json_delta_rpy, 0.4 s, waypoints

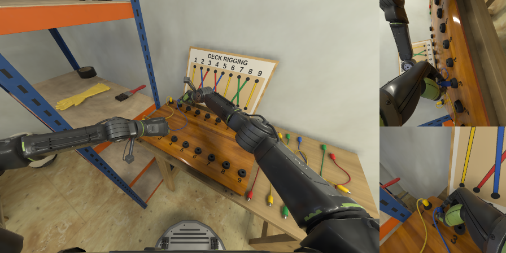R 741 56 81, 12 70 -71, 98 -21 -3, 2, tips 19 35 124, 16 59 125, 7 45 62, -10 43 56, -22 42 51. L 510 126 88, 74 1 -67, -3 100 -2, 0, tips 12 -37 123, 16 -58 125, 7 -44 64, -10 -41 57, -22 -41 51. Base. Head 0 46. Camera 103 1 527, 70 0 -72, 0 -100 0

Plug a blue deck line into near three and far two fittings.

{"right": {"position": {"x": -0.4, "y": 0.3, "z": -1.4}, "rotation": {"roll": 0.0, "pitch": 0.3, "yaw": 0.1}, "grip": 0.00, "thumb": {"thumb_x": 3.1, "thumb_y": 35.8, "thumb_z": -18.0}, "index": {"index_x": 8.0, "index_y": -35.7, "index_z": -20.5}, "middle": {"middle_x": 0.0, "middle_y": 0.0, "middle_z": 0.1}, "ring": {"ring_x": -0.1, "ring_y": -0.1, "ring_z": -0.3}, "little": {"little_x": 0.5, "little_y": 0.0, "little_z": 0.2}}, "left": {"position": {"x": 1.0, "y": 2.1, "z": -11.2}, "rotation": {"roll": 0.5, "pitch": 0.6, "yaw": 14.0}, "thumb": {"thumb_x": 9.4, "thumb_y": -33.5, "thumb_z": -16.8}, "index": {"index_x": 8.1, "index_y": 35.8, "index_z": -20.8}, "middle": {"middle_x": 0.0, "middle_y": -0.7, "middle_z": -0.9}, "ring": {"ring_x": -1.0, "ring_y": -1.0, "ring_z": -1.0}, "little": {"little_x": 0.2, "little_y": -0.5, "little_z": -0.3}}}
